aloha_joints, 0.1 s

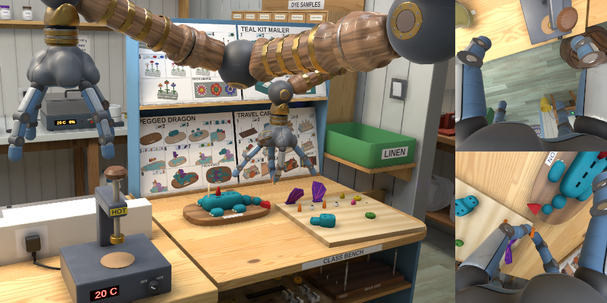R joints 60 87 -117 103 81 -64 92, 630 -368 991, 0 1 -100, 70 -72 0, 6, tips 0 -12 179, 137 0 164, 0 13 179, -137 0 164. L joints -24 75 70 98 -77 -111 21, 676 449 1257, 0 0 -100, 0 -100 0, 195, tips 0 110 179, 110 0 179, 0 -110 179, -110 0 179. Torso joints 523. Base. Camera -66 1056 1490, 51 -82 -26, -84 -54 4
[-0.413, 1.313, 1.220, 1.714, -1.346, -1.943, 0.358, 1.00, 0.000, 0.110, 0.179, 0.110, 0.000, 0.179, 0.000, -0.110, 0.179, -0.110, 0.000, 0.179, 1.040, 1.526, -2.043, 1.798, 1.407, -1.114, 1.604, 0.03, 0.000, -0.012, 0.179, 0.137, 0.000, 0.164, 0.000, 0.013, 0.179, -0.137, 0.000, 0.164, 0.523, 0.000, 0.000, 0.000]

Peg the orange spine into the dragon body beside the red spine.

[-0.413, 1.315, 1.219, 1.715, -1.348, -1.945, 0.357, 1.00, 0.000, 0.110, 0.179, 0.110, 0.000, 0.179, 0.000, -0.110, 0.179, -0.110, 0.000, 0.179, 0.937, 1.513, -2.018, 1.720, 1.429, -1.122, 1.604, 0.00, 0.000, -0.009, 0.177, 0.137, 0.000, 0.164, 0.002, 0.009, 0.177, -0.136, 0.000, 0.165, 0.521, 0.000, 0.000, 0.000]
